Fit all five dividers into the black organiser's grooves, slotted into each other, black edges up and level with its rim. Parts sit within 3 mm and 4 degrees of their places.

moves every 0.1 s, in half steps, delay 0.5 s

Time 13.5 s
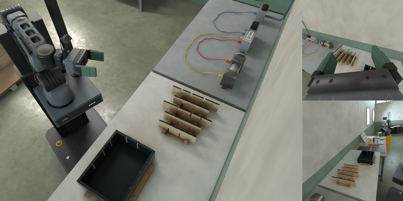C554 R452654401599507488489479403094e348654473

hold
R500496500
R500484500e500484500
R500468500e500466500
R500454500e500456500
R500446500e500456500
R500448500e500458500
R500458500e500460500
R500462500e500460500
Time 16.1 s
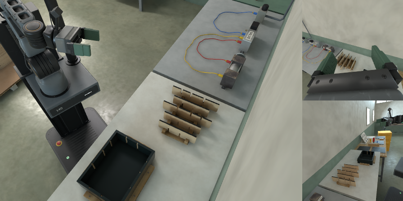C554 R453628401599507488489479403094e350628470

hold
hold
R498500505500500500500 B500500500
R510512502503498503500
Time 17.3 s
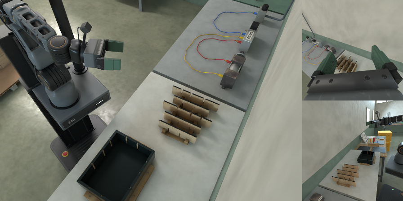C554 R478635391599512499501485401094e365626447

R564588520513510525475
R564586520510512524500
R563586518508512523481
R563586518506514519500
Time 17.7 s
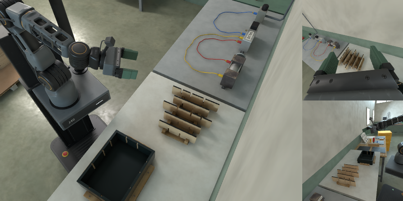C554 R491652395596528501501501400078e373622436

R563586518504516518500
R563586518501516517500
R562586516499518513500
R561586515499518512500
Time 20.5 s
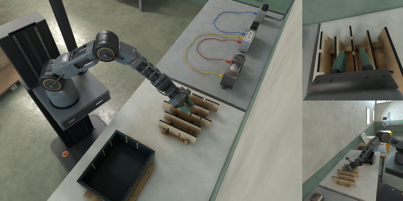C554 R551747412571558460452499412036e456659430

hold
hold
R500502500
R500500500
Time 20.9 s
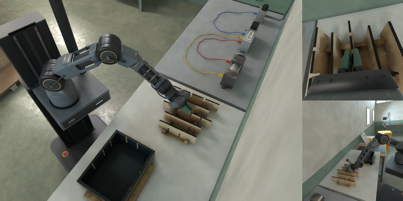C554 R551751412571558460452499412006e457661430

R500486500
R500468500
R500446500
R495430498
R481416491502500505500
R465412480506498508500
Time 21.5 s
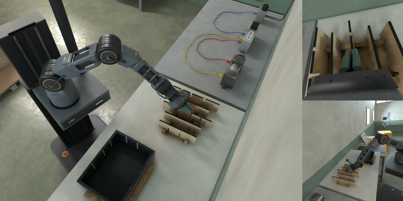C554 R551751412571558460452499412005e456661430

R445422470507490512500
R430438461507484516500
R431458458506478515500
R440476459505474511500
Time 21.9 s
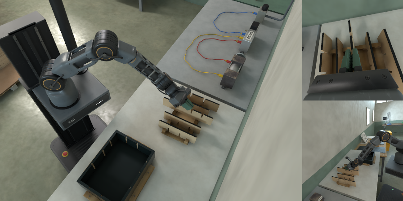C554 R550736412570559461452499412005e450651430

R444486457504472509500
R443492451502468504500
R440496443501464502500
R438500440500462500500
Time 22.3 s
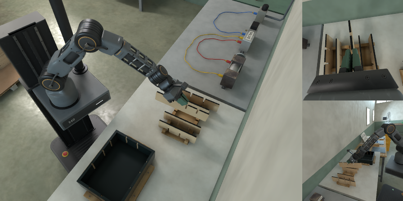C554 R538723405568567470460499409005e435637424

R439502442499462498500
R444502442500462496500
R446504443500462496500
R447506445500462496500
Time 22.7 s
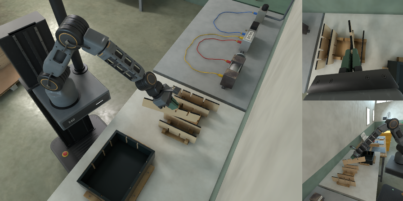C554 R526720395570571487482500402005e426631417

R448504446502462495500
R448504446502462495500
R448504446504462494500
R449506448504462494500
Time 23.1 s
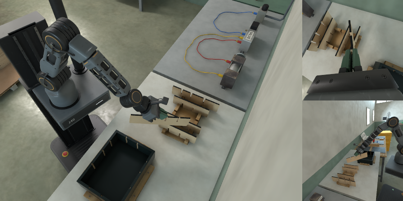C554 R513720382572569507510500401005e420630409

R448506451504464494500
R446506452504464494500
R443504451505462496500
R442504449505462496500
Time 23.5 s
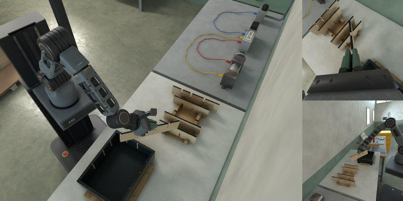C554 R501721371570566529538499408005e419633398

R441506450505464496500
R438510449503464497500
R441512450502468499500
R448518455502478499500
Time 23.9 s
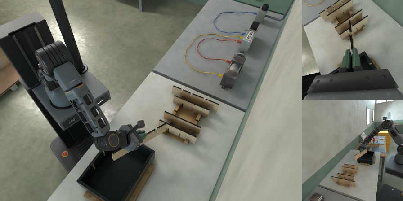C554 R489723360561562549563500422005e418639386

R460522463502488499500
R474524476
R488520488
R497512497
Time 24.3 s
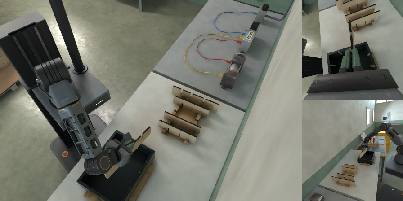C554 R476724349547559566581500442005e417648375

R500504500
hold
hold
R502508499497498499500
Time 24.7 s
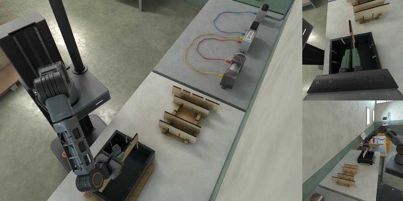C554 R468729342542558570586500449005e416653370

R501518497497496499500
R501522497
R500522500
R500524500
R500528500
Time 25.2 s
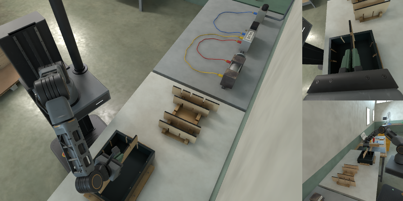C554 R468730341542558570586500449005e416654370

R500538500
R500546500
R502550499
R501548497
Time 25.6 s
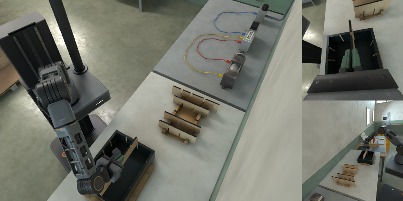C554 R468735341541559570587499450005e417657368

R500540500
R500530500
R500516500
hold
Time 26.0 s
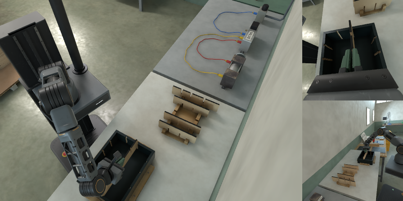C554 R468744341541559570587499450005e419662365

hold
R500500500500500500515
hold
hold
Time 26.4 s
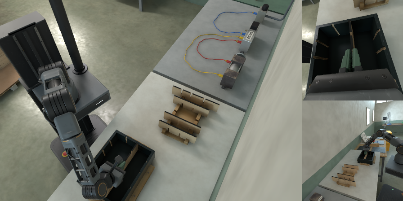C554 R468752341541558570587499450006e419667364

hold
R500498500
hold
hold
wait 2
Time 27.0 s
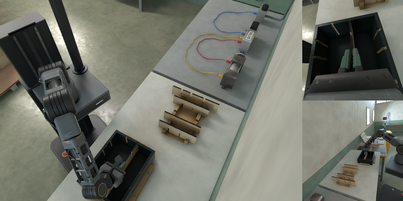C554 R468752341541558570587499450017e419667364

R500484500
R503468501
R511454510
R525448526498504501503
R545454548496512502500
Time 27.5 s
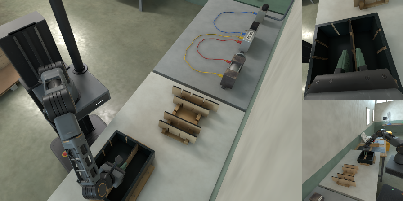C554 R468751341541558570587499450020e419666364

R561468563496520502506
R567486569497528503500
R567496567495534504503
R564500566492538506500
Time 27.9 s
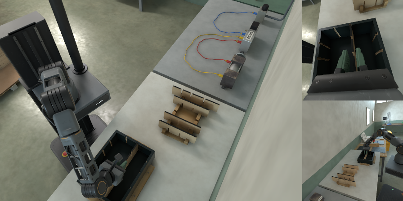C554 R470744343541559570586499450020e419659368

R561500565492538508504
R559502564493536510500
R557502565493536510503
R555500565493536510500
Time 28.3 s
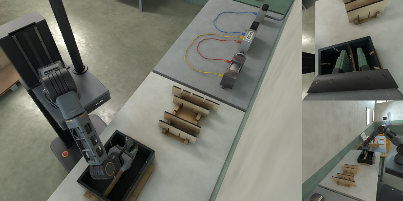C554 R483738356551562560577499436029e423648379

R554500568494536511500
R555502570496538511500
R554502572496538511500
R553502575498536510500
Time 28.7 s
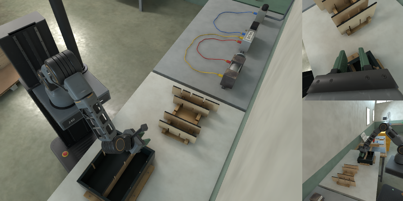C554 R497739370561568541556499417036e426641392

R555500576497536508500
R561500578498536505500
R562500582500536504500
R564500581499536503500
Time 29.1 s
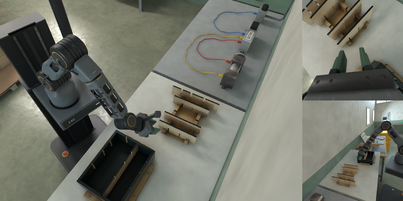C554 R509739385564574520531499405037e430637405

R569498577500536500500
R562498562500530496500
R555498546498522490500
R554496538496518486500
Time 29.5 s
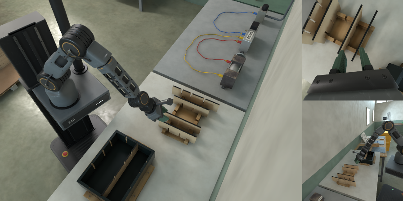C554 R521739402563578502504499400037e436638417

R564494542496522482500
R577496547493526479500
R584498551492526477500
R582502551490524478500
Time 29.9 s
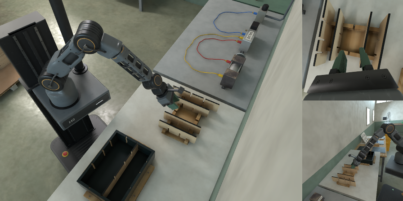C554 R535739417562577487480499402037e443643427

R571506547492518482500
R558512542494510487500
R540516531497504493500
R521520519
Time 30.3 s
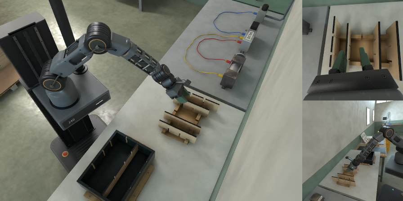C554 R550739427568567472463499407037e451653435

R510516509
R503506503500500500500
hold
hold
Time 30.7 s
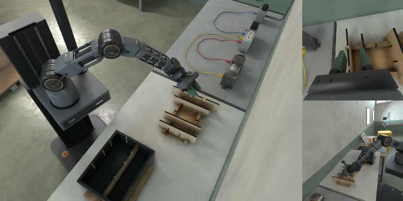C554 R564741437572558461452499412037e458667442

R498512501500500500484
R498522501
R498530501
R499530498
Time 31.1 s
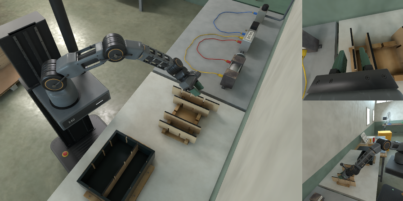C554 R566743438572557460452499412037e459670443

R499526498
R500516500500500500480
R500508500
R500504500
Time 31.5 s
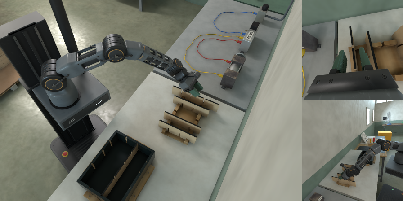C554 R566746439572557460452499412027e460673444

hold
hold
R500488500
R500470500
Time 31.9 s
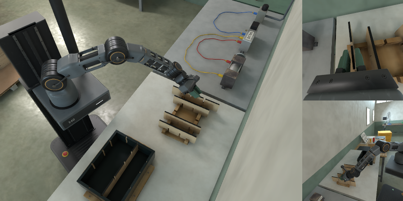C554 R566751438572557460452499412008e461675444

R498446501
R495432498
R485420487
R470418472500502500500
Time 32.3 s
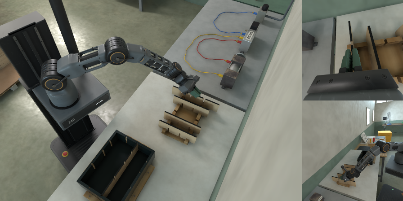C554 R566751438572557460452499412005e461675444

R447432454500508500500
R430452439500516500500
R423474429500526500500
R419488426500536500500
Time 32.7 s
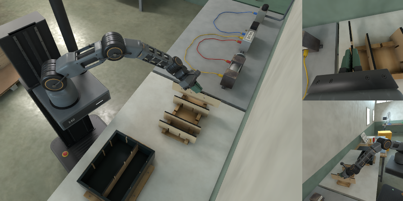C554 R564737438572557460452499412005e457665442

R419496424500538500500
R417498425500540500500
R417500425498540501500
R418500427498538501500
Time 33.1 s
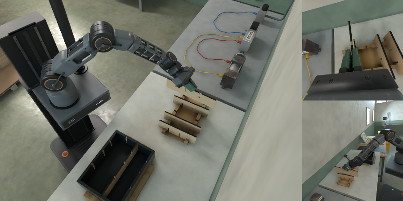C554 R551726426567557453443500418005e448649438

R418500429500538500500
R416500428500540500500
R416500428500540500500
R417500430500540500500
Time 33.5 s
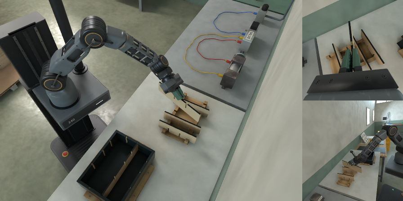C554 R533725410552557436422500437005e442642434

R417500430500540500500
R417500430500540500500
R417500430499538503500
R417498430499538503500
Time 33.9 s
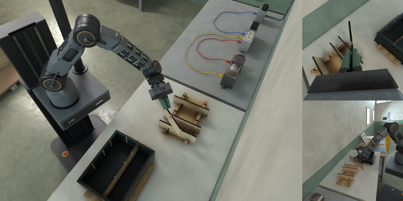C554 R515725395532557424408500461005e437638430

R416498432500540500500
R416500432500540500500
R416500432500538500500
R418500433500538500500
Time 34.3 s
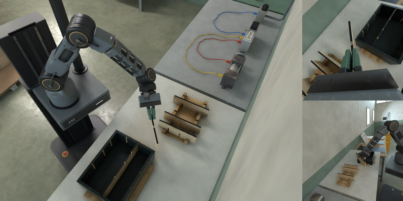C554 R497725380509557418401500488005e433635425

R416498434498538501500
R417500436498538501500
R420504437500534500500
R425508439500528500500
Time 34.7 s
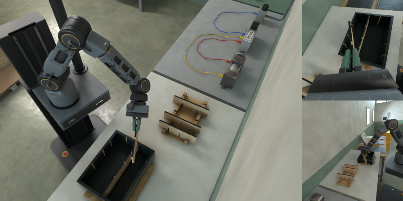C554 R479724366486557419401500517005e430633419

R437514447500518500500
R451520458500510500500
R469524474
R485522487
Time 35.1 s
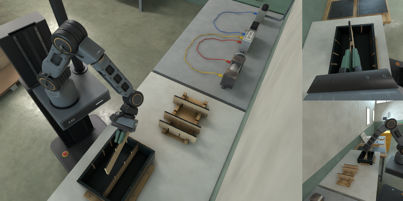C554 R461725352465557426410500543005e427633411

R496514495
hold
hold
hold
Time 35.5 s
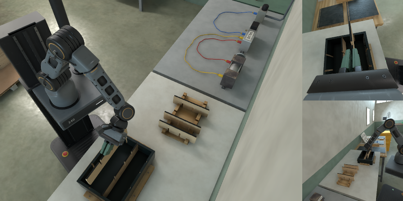C554 R450729342458557430414500551005e426634405

R503504501501500502500
R505512502502500504500
R505518502
R503520501
R500522500
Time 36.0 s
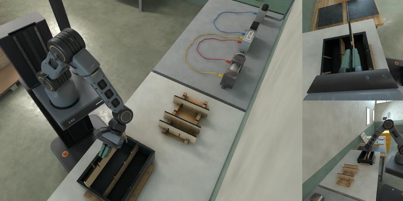C554 R449731342458557430414500551005e426635404

R498528501
R500538500
R500546500
R500550500
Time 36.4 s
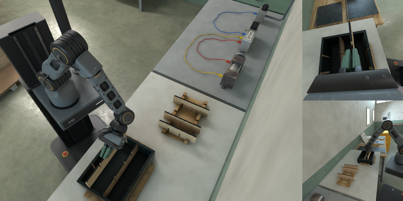C554 R450734342457557430414498551005e429637403

R500548500
R500540500
R500530500
R500516500
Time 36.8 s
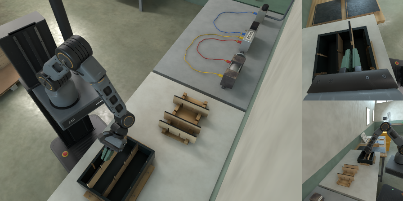C554 R450742342457557430414498551005e434641400

hold
hold
R500502500502500499515
R500500500
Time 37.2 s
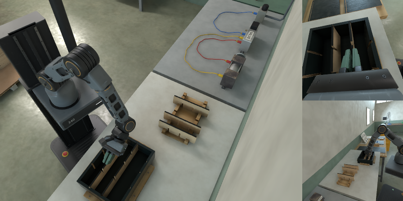C554 R450751342457557430414498551005e438647397

hold
hold
hold
hold
hold
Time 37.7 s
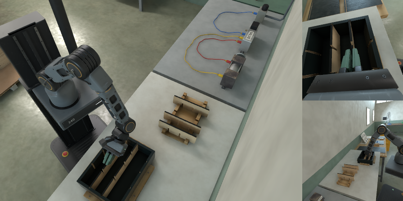C554 R450751342457557430414498551008e438647397

hold
hold
R500482500
R501466502
R512452512500498500500
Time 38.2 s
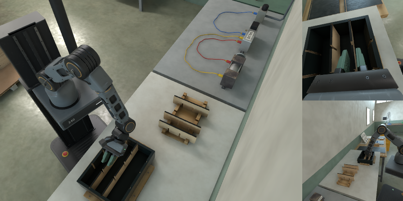C554 R450751342457557430414498551020e438647397

R530448524500496500503
R553456542500486500500
R573470555500476500506
R579486559498468501500
R580496559500464500509
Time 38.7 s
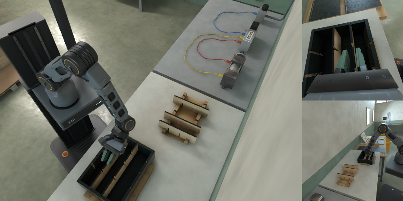C554 R451745343458558430414498550020e435643400

R579500559500460500500
R579500559499460498503
R579500561499462498500
R581500560502462499503
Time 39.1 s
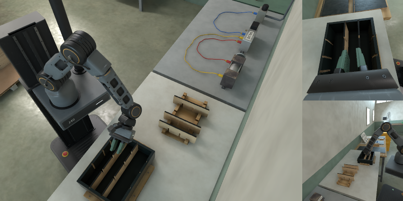C554 R465738354470557424407498536026e436639409

R579500561500460500500
R579502561500460500500
R579502561500460500500
R579500561502460499500
